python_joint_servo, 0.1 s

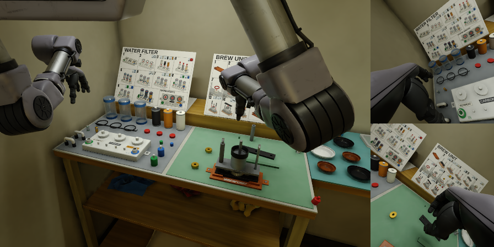R joints -30 29 121 6 -53 36, 348 -381 208, 5 5 -100, 97 -23 4, 25, tips 15 27 125, 22 67 125, 5 67 125, -11 40 66, -27 38 59. L joints -5 -12 117 -9 -74 -5, 436 224 236, 0 0 -100, -100 0 0, 96, tips 15 12 123, 26 -105 124, 5 -106 125, -16 -106 122, -40 -102 103. Torso joints 720. Base. Camera -415 -207 569, 88 2 -47, 3 -100 1
right.servo_j([-0.519, 0.502, 2.121, 0.105, -0.926, 0.622])
right.gripper.move(0.025)
right.move_thumb(0.015, 0.027, 0.125)
right.move_index(0.022, 0.067, 0.125)
right.move_middle(0.005, 0.067, 0.125)
right.move_ring(-0.011, 0.040, 0.066)
right.move_little(-0.027, 0.038, 0.059)
left.servo_j([-0.095, -0.203, 2.042, -0.156, -1.294, -0.096])
left.gripper.move(0.096)
left.move_thumb(0.015, 0.012, 0.123)
left.move_index(0.026, -0.105, 0.124)
left.move_middle(0.005, -0.106, 0.125)
left.move_ring(-0.016, -0.106, 0.122)
left.move_little(-0.040, -0.102, 0.103)
torso.move(0.720)
base.move(0.000, 0.000, 0.000)

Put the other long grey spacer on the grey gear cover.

right.servo_j([-0.363, 0.504, 1.985, 0.131, -0.979, 0.614])
right.move_thumb(0.015, 0.026, 0.124)
right.move_index(0.023, 0.068, 0.125)
